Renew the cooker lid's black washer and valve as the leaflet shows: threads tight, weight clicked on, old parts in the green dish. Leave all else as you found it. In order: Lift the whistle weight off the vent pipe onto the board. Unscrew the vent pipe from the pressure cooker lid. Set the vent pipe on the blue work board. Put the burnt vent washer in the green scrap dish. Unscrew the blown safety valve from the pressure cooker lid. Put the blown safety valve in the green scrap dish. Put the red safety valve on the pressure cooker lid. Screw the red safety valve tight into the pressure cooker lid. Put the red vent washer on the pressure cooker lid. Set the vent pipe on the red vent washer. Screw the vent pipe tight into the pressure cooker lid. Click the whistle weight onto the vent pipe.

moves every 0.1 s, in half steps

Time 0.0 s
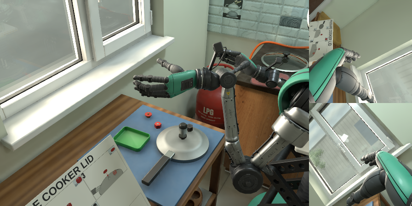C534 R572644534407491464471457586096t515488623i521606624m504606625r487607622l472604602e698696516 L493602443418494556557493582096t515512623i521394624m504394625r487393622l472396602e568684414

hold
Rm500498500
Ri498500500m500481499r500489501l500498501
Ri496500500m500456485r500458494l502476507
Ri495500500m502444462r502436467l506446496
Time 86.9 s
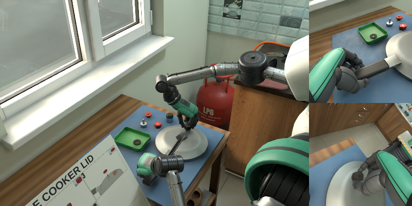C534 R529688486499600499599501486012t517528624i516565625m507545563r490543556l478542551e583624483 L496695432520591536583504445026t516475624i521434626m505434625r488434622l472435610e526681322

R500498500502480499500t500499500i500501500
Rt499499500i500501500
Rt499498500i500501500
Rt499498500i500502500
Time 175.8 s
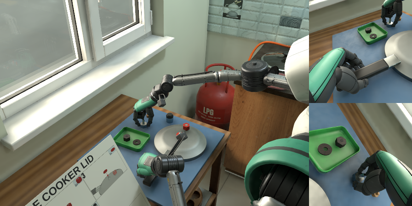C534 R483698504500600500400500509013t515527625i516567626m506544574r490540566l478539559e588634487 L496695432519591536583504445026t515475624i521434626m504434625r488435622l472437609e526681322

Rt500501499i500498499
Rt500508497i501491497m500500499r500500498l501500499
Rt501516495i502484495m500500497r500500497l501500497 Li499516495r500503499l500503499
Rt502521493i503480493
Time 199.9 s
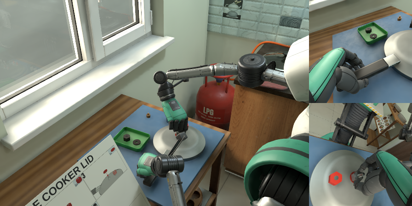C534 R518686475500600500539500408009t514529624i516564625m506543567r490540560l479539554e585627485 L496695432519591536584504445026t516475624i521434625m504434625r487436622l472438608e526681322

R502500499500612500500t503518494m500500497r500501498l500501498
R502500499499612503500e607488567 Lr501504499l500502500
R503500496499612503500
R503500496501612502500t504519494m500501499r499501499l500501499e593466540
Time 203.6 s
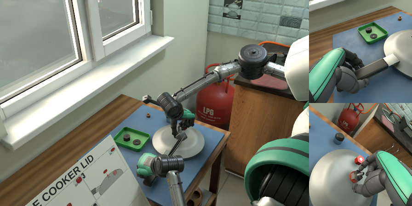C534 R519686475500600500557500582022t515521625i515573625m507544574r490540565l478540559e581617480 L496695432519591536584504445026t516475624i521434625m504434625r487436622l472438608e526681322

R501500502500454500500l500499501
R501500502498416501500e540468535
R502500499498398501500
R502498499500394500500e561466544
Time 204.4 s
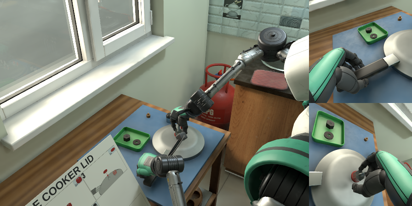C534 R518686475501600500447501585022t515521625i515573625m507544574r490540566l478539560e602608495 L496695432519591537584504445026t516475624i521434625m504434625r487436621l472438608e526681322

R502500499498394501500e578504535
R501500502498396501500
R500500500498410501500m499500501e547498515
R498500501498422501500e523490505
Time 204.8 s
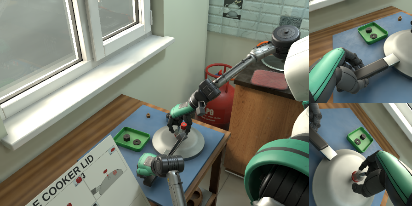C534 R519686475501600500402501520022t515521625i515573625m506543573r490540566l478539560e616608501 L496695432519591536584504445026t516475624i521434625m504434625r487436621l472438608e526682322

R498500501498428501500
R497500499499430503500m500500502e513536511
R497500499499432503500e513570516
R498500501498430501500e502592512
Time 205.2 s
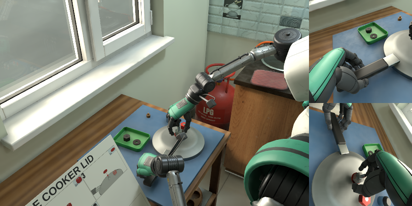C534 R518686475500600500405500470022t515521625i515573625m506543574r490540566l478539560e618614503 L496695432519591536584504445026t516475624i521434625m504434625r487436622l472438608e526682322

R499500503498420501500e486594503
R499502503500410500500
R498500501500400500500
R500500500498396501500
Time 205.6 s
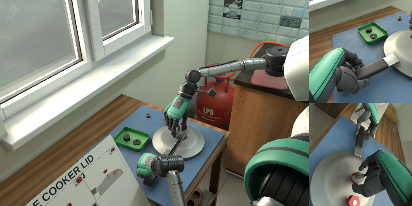C534 R518686475501600500440500420022t515521625i515573625m506543575r490540566l478539560e612629502 L496695432519591536584504445026t516475624i521434625m504434625r487436621l472438608e526682322

R500498500498394501500
R498500501501392502500t500503500i499499500e400502446
R498500501502392499500t500506500i500493500
R498498501502396499500i500489500
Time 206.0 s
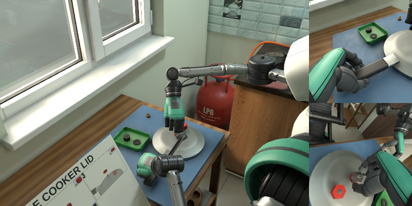C534 R518686475499600499512499401019t515523625i515571626m506543575r490540566l478539560e592632491 L496695432519591536584504445026t516475624i521434625m504434625r487436621l472438608e526681322

R500498500502428499500t500506500i500494500
Rt500501500i500494500
R501500502504528498500t500506499i500497499m500500499
R501500502504578498500t501513496i502488496m500500497r500500498l501501498e568498558
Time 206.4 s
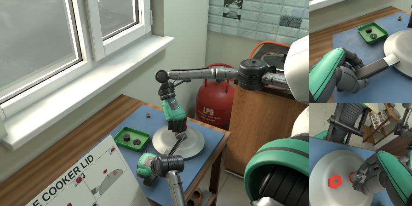C534 R518686475500600499535499406013t515526625i515564626m506543575r490540566l478539560e586632486 L496695432519591537584504445026t516475624i521434625m505434625r487436621l472438608e526681322

R501500502502606499500t502520493i503483493r500500497
R503498501502614499500t503520493i503482493m500500497l501501497
R502498499500614500500t504521494i503482494m500500497r500500497e608488555
R502498499501614502500m500500497r500500497l500500498
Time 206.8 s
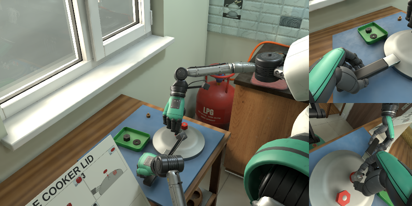C534 R518687476501600500460500408010t514527624i516563625m506543571r490540563l479540557e606631499 L496695432519591536584504445026t516475624i521434625m505434625r487436621l472438608e526682322

R504498498501606502500i502482494m500500497l500500498 Lt499469489r501505498l502502500
R503498496500598500500m500500497r500500497l500500498e556450519
R503498496498590501500
R501498497499584503500t506521494m500500497r500501497l500501498
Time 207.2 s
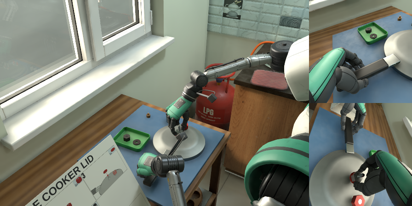C534 R518687476501600500410501457011t513527624i515562625m506543567r490540559l479540554e618622504 L496695432519591536584504445026t515475624i521434625m505434625r488436621l473437609e526682322

R502498495501578502500
R501500493502578499500i503483494m500500497l500501498e500496500 Lr501504498l500502499
R499498494500586500500m500501498r499501498l500501498e491530500
R498498496501596502500
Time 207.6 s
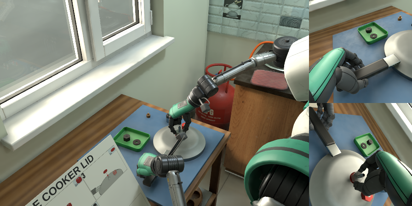C534 R518687476501600499401502513011t513527624i516562625m506544564r490541557l478541552e619621504 L496695432519591536584504445026t515475624i521434625m505434625r488435621l472437608e526682322

R495498496501604502500 Li499516496r500503499
R495498496503610501500
R495498496503612501500e410504465
R495496496503606501500
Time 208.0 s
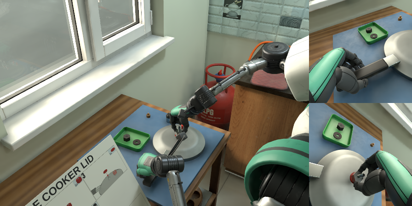C534 R518687476500600498438502578011t513527624i516563625m506544564r490542556l478542551e606623500 L496695432519591536584504446026t515475624i521433626m504434625r488435621l472437608e526682322

R495496496503568501500
hold
Rt507520494m500501499r500501500
R498496496500500500500
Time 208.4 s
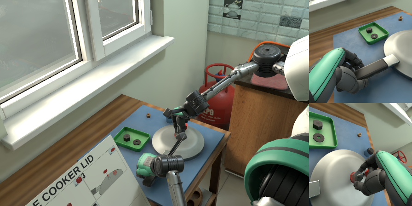C534 R518687476500600499464501593011t514528624i516564625m506545563r490542556l478542551e599625496 L496695431519591536584504446026t515475624i521433626m504434625r488435621l472437608e526681322

hold
R495496496501504502500t506524492i503478492
R495498496501516502500t507529489i505472488 Lt501469489i499517495
R496496497500532500500t507530488
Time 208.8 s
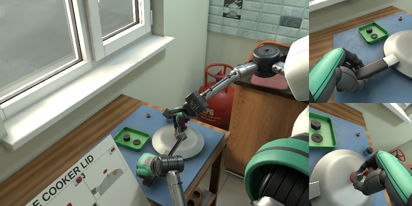C534 R518687476500600500469500595011t515529624i515564625m506545563r490543556l478542551e598625495 L496695431519591536584504446026t515475624i520433626m504434625r488435621l472437608e526681322

R498496496500540500500t507531488i506470487e469502481
R496496497501542502500t506531488
R496496497501544502500
R499498498500544500500e469496476
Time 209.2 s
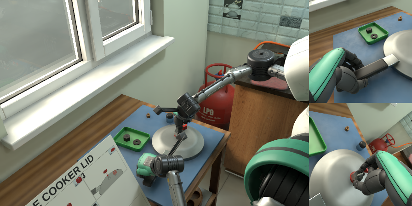C534 R518687476501600499498501600010t515529624i515564625m506545563r490543556l478542551e592626491 L496695432519591537584504446026t515475624i520433626m504434625r488435621l472437608e526681322

R499498498500542500500t506529489i505472489e468476474
R499498498501542502500t507528489i505473489e470468475
R500498500501544502500t507527490 L503500501
R500498500500542500500t508525491i503474490
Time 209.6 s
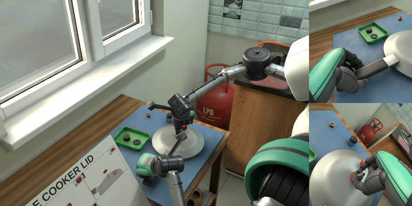C534 R518687475500600499528501596010t513529624i516564625m506545563r490543556l478542551e586623486 L496695432519591537584504446026t515475624i520433626m504434625r488435621l472437608e526681322

R500498500500528500500t509525491i503475490
Ri505476491
Rt512524492i504477492
hold
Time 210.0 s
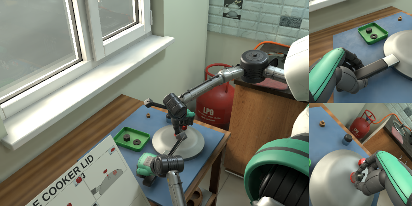C534 R519687475500600499539501592010t512529624i518564626m506545563r490543556l478542551e585624485 L496695432519591537584504445026t515475624i520433626m504434625r488435621l472437608e526681322

R498498501500502500500t511526491i502473489
R500498500500512500500t511529489i504471488e491486491
R500498500500522500500t512530488i503471487e485480485 Lt502469489l501501500
R499498498500522500500i500470486
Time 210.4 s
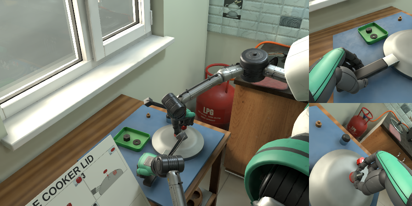C534 R519687476500600500546500589010t512529624i519563626m506545563r490543556l478542551e583622483 L496695432519591537584504446026t515475624i520433626m504434625r488435621l472437608e526682322

R499498498500516500500t513530488i502471487
R502498499500512500500t515530488i504472488
R501498497500510500500
R501498497498512501500e494494494
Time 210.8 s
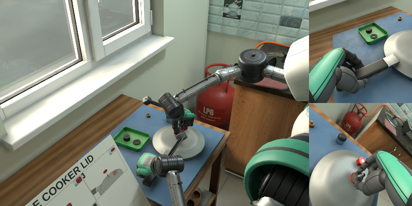C534 R519687475500600500553500585010t510529624i516563625m506545563r490543556l478542551e582622482 L496695432519591537584504445026t515475624i520433626m504434625r488435621l472437609e526682322

R499498498498512501500
R499498498500512500500t517531487
R502498499500512500500e493492492
R500500500500498500500e500498500 L500500500
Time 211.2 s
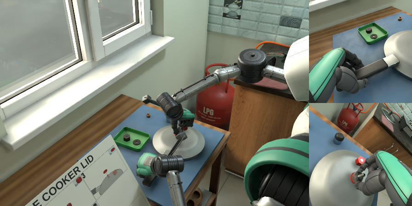C534 R519687475500600500559500581010t510529624i516563625m506545563r490543556l478542551e581621481 L496695432519591537584504445026t514475624i520433626m504434625r488435621l472437609e526681322

Re505504504
hold
hold
Rt517531487i504473488
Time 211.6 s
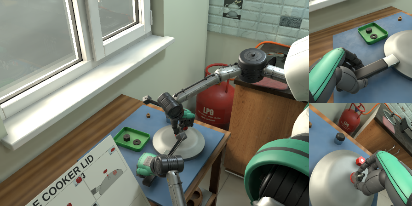C534 R519687475500600500556500583010t512529624i516563625m506545563r490543556l478542551e581621482 L496695432519591537584504445026t515475624i520433626m505434625r488435621l472437609e526682322

R500498500500504500500
R500498500501510502500
R500500500501516502500i501470486e493494492
R500500500500518500500
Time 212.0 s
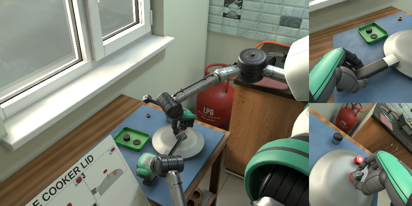C534 R519687475500600500561500579010t513529624i519563626m506545563r490543556l478542551e581621481 L496695432519591537584504446026t515475624i520433626m505434625r488435621l472437609e526682322

R500500500500516500500e492492490 Lt503469489i501518494m500507497r500502500l499502500
R501500497500512500500t517531487i503472488
hold
Li499517494r500504499l500504499
hold
Rt512521494i501480493
Rt503505499i500495499
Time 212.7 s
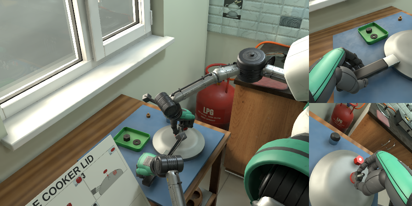C534 R519687475500600500565500576011t511529624i517563626m506545563r490543556l478542551e580620480 L495695432519591536584504445026t515475624i521433626m504434625r487435622l472437609e526681322

Rt500499500i500501500
Rt501499500i500501500
Rt502498500i500502500
Rt501497500i500501500
